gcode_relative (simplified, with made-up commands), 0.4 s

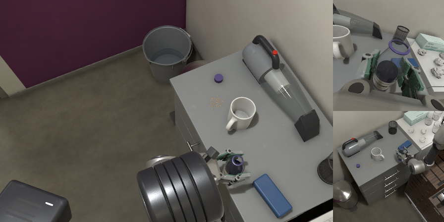R 507 295 101, 87 -17 -46, -19 -98 0, 54. Camera 226 86 1097, 15 42 -90, 91 -40 -4

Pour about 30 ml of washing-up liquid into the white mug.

G91 G1 X-1.0 Y-0.5 Z34.1 A0.0 B0.0 C0.0 S51.9
